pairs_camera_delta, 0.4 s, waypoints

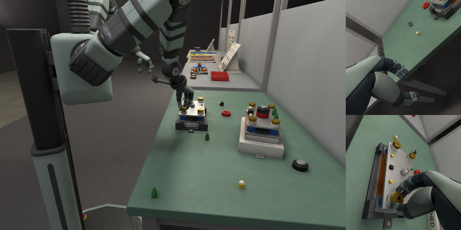R 45 -32 907, -1 93 37, 65 -27 71, 19, tips 12 24 104, 20 55 105, 5 55 106, -8 35 48. L -164 -257 1277, 0 93 37, -100 1 -3, 37, tips 12 -15 105, 20 -64 105, 5 -64 105, -8 -34 55. Base. Camera 1248, 1 -93 -37

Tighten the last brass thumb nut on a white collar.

R: position x=-2 y=+0 z=+2 rotation rx=-0.5 ry=+36.5 rz=+14.2 grip=-15 thumb thumb_x=+4 thumb_y=+18 thumb_z=-6 index index_x=-2 index_y=-10 index_z=-3 middle middle_x=-1 middle_y=-12 middle_z=-5 ring ring_x=+0 ring_y=+1 ring_z=-1 | L: position x=-1 y=+0 z=+1 rotation rx=-0.1 ry=+0.0 rz=-0.1 thumb thumb_x=+0 thumb_y=+0 thumb_z=+0 index index_x=+0 index_y=+0 index_z=+0 middle middle_x=+0 middle_y=+0 middle_z=+0 ring ring_x=+0 ring_y=+0 ring_z=-1 | base forward=+0 left=+0 turn_left=+0.0
